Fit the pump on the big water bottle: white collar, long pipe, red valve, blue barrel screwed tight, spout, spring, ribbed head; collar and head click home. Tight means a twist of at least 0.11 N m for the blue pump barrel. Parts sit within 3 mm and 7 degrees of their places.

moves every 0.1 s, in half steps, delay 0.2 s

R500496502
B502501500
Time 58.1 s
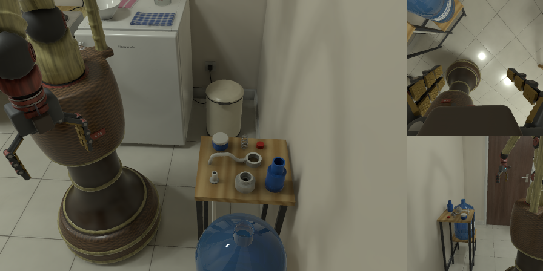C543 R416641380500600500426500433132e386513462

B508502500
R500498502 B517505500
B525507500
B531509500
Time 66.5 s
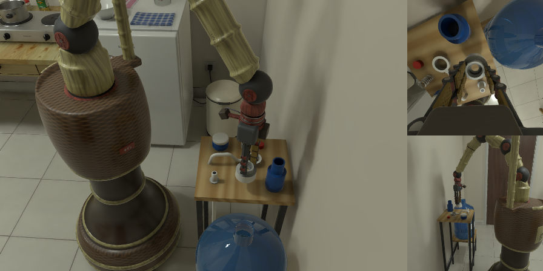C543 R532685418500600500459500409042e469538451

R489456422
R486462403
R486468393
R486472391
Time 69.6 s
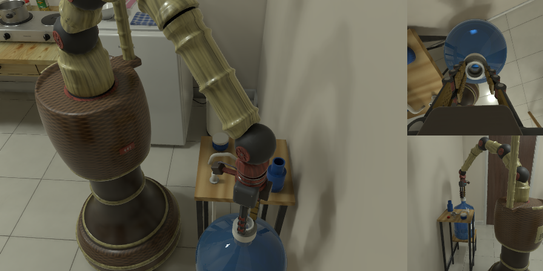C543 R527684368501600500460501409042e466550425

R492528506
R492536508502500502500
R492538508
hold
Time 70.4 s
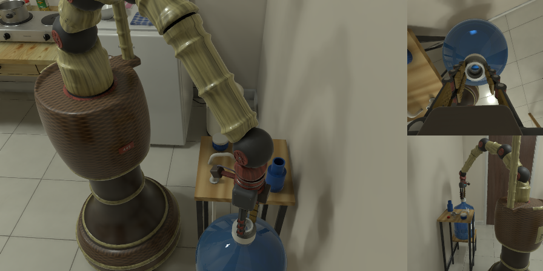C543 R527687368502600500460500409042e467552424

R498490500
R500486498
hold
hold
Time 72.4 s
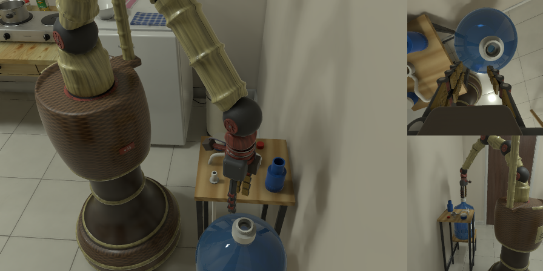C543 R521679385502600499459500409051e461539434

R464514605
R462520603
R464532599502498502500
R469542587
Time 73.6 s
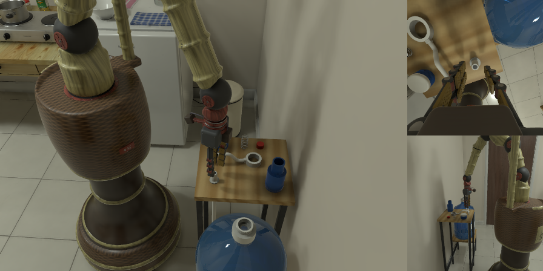C543 R508694423500600500460500408042e461534451

R498506500
R498516500
R498528500
R500534500500500500470
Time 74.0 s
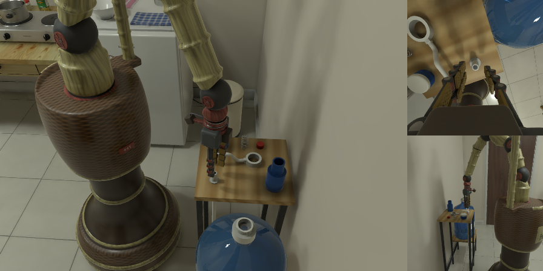C543 R508694423500600500460500408042e461535450

R498530500
R496518500
R496508500
hold
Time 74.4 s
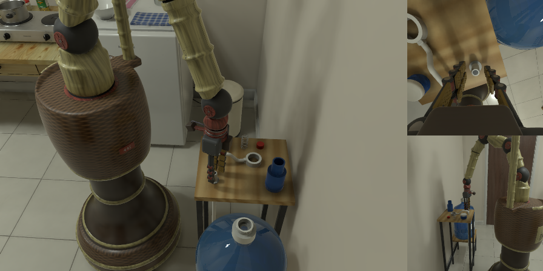C543 R508702423499600500460500408042e465540448

R498496502
hold
hold
hold
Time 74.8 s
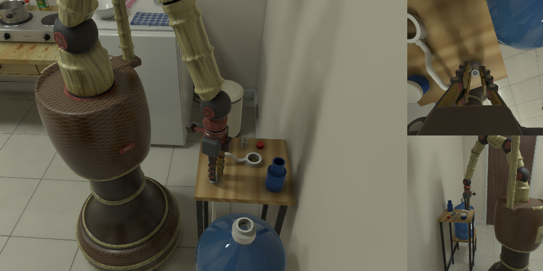C543 R508703423500600500460500408018e466541448

R498486500
R498472500
R498454500
R496442500
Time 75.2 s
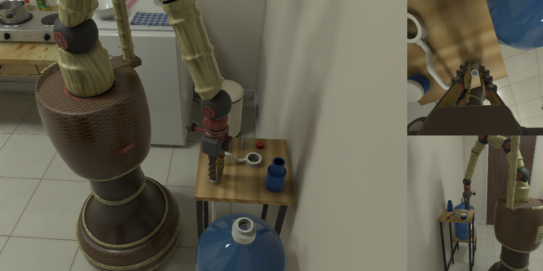C543 R508702424500600500460500408017e466540448

R496440500
R498450500
R498472500
hold
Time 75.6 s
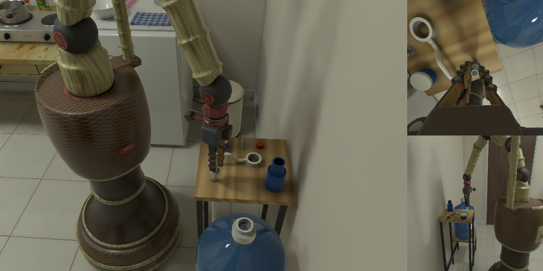C543 R508690423500600500460500408017e460533451

hold
hold
hold
R496464500
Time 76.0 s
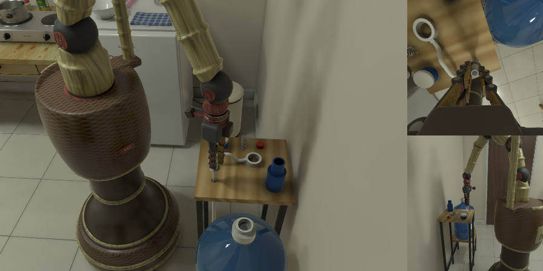C543 R508688423499600500460500408017e458531452

R496430500
R498402500
R496392502
R498384500
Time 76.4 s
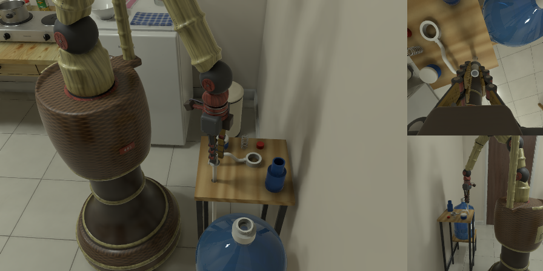C543 R508679423500600500460500408017e454527455

R498384500
R500384498
R500384498
R498384498
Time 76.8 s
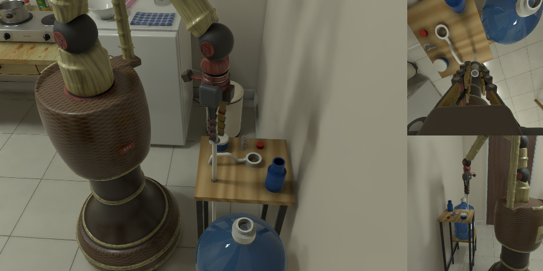C543 R508655424500600500460500408017e442516462

R498382500
R498382500
R498382500
R498384500
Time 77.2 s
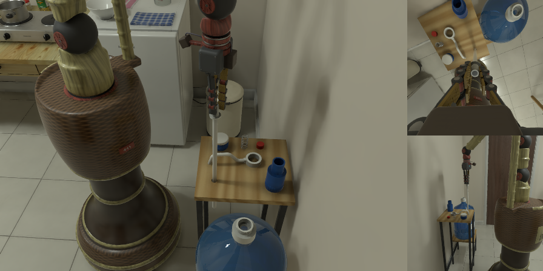C543 R508631423500600500460500408017e430509469

R498384500500502500500
R498384498
R498384496
R503394480
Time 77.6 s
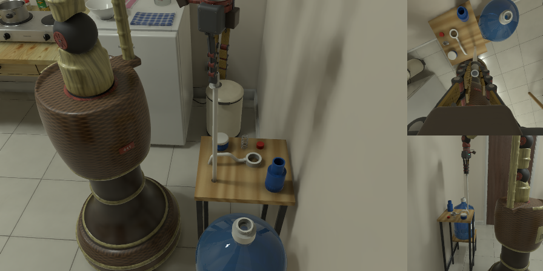C543 R508606424500600500460500409017e422505474

R510404460
R518418437
R525430417
R530440407
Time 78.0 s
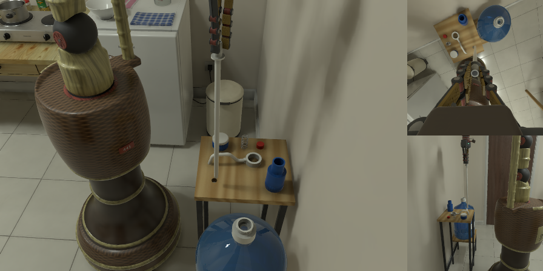C543 R509584418500600500460500409017e420504474

R530446403
R528454401
R528458399498500498500
R530464395
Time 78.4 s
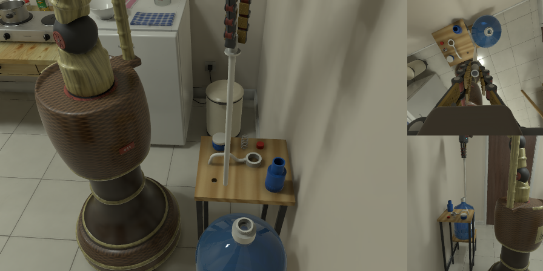C543 R516572398500600501460501409017e432508463

R532470395
R528484405
R523496421
R512512454
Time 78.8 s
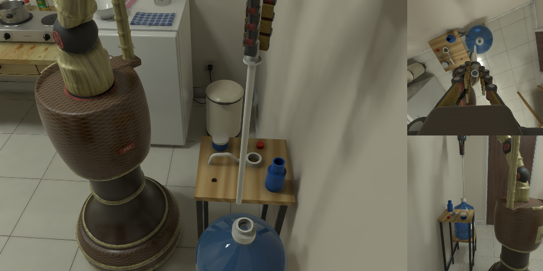C543 R524565377500600501460501408017e445517447

R501522484
R494516500
hold
hold
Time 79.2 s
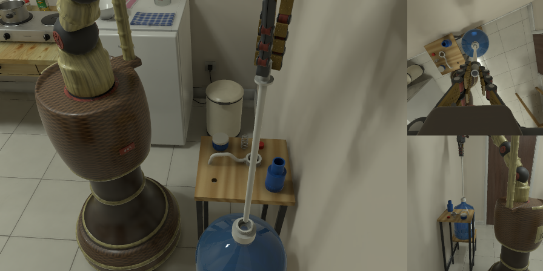C543 R527568368500600500460500408017e452524438

hold
hold
hold
hold
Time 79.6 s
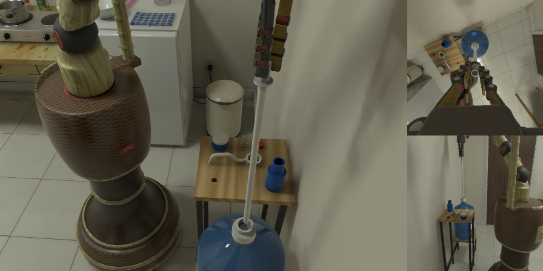C543 R527568368500600500460500408017e452524438

hold
R494498502
hold
hold
